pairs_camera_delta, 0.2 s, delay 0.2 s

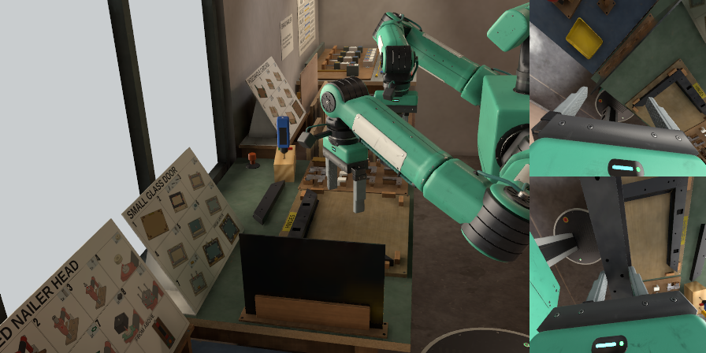R 353 -111 1513, 5 91 41, -97 -5 24, 40. L 167 37 1155, 7 91 41, -33 -36 87, 110. Base. Camera 821, -6 -91 -41

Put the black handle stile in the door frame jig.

R: position x=+4 y=+78 z=+34 rotation rx=+0.0 ry=+0.0 rz=-0.1 grip=-40 | L: position x=-1 y=+0 z=+0 rotation rx=+0.0 ry=+0.0 rz=-0.1 | base forward=+0 left=+0 turn_left=+0.0
